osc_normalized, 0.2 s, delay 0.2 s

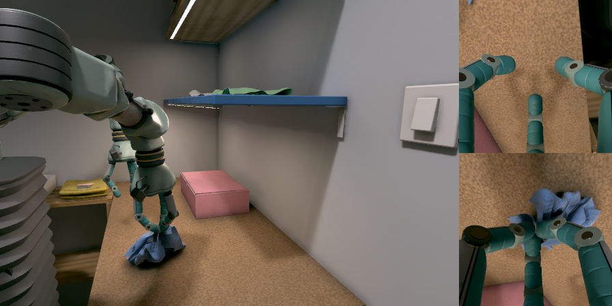R 502 -174 109, 10 6 -99, -61 79 -2, 0, tips 0 -9 143, 8 4 143, -6 0 142. L 431 73 125, 6 -15 -99, -97 -26 -2, 48, tips 0 32 146, 28 -16 147, -28 -16 147. Base. Camera 458 -805 385, 31 94 -17, 95 -31 1

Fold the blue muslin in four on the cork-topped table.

[-0.044, 0.027, 0.124, 0.017, -0.043, 0.008, 0.87, 0.000, 0.000, 0.000, 0.000, 0.000, 0.000, 0.000, 0.000, 0.000, -0.012, 0.014, 0.009, 0.000, 0.000, 0.000, 0.32, 0.000, 0.000, 0.000, 0.000, 0.000, 0.000, 0.000, 0.000, 0.000, 0.000, 0.000, 0.000]
